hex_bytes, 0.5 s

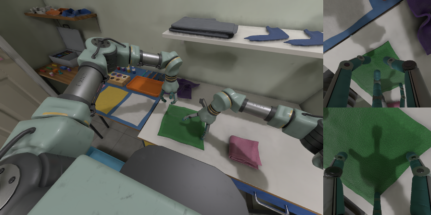R 206 544 348, -26 96 9, 92 27 -29, 142, tips 0 -82 147, 71 40 147, -71 41 146. L 47 467 480, 0 100 0, 38 0 92, 34, tips 0 25 147, 22 -13 147, -22 -13 147. Base. Head 22 48. Camera 1321, 0 75 67, 100 0 0

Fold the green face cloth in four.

802A3475581482D8920008008008007FB80A7F08008008005778F4821800800800C34800800800800800800800800800800800800800800
